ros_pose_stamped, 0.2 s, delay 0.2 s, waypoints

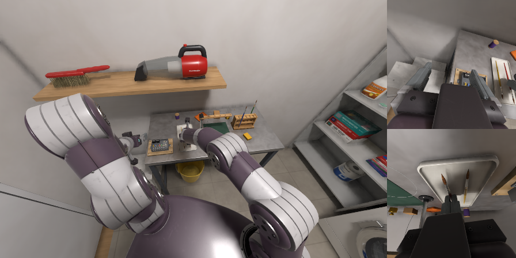R 497 183 794, 57 18 -80, -44 89 -11, 4. L 347 430 893, 71 31 -63, 43 -90 4, 94. Base. Camera 18 23 1440, 64 17 -75, 26 -97 0
right_pose: {position: {x: 0.4974, y: 0.1835, z: 0.7938}, orientation: {x: -0.232, y: 0.921, z: 0.018, w: 0.313}}
right_gripper: {position: 0.0043}
left_pose: {position: {x: 0.3470, y: 0.4295, z: 0.8931}, orientation: {x: -0.878, y: -0.209, z: -0.424, w: 0.077}}
left_gripper: {position: 0.0940}
base: {forward: 0.0000, left: 0.0000, turn_left: 0.000}

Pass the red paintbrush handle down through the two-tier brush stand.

right_pose: {position: {x: 0.4628, y: 0.1092, z: 0.8819}, orientation: {x: -0.520, y: 0.766, z: -0.211, w: 0.312}}
right_gripper: {position: 0.0000}
left_pose: {position: {x: 0.3455, y: 0.4290, z: 0.8940}, orientation: {x: -0.878, y: -0.208, z: -0.425, w: 0.077}}
base: {forward: 0.0004, left: -0.0002, turn_left: 0.001}
